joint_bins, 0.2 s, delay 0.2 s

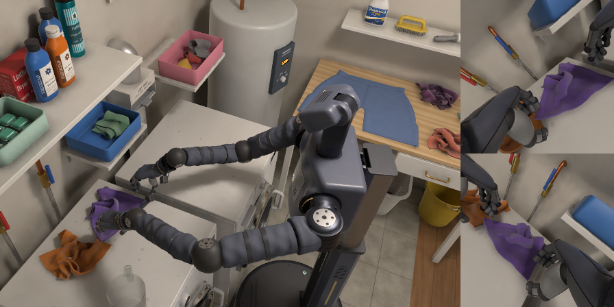R joints 42 13 -36 83 11 -73 41, 678 -98 932, 13 10 -99, 99 -8 12, 43, tips 15 18 124, 21 75 125, 4 76 125, -13 77 122, -28 78 109. L joints 84 21 -106 58 77 -28 27, 743 86 932, 13 -10 -99, -91 39 -15, 42, tips 15 -18 124, 21 -75 125, 4 -75 125, -13 -76 122, -28 -78 109. Torso joints 741. Base. Camera 337 936 2224, 1 -70 -71, -100 -7 6

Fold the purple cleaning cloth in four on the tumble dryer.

130 124 126 124 128 130 126 112 128 128 128 128 128 128 128 128 128 128 128 128 128 128 128 128 135 128 133 124 128 131 114 128 128 128 128 128 128 128 128 128 128 128 128 128 128 128 128 128 128 123
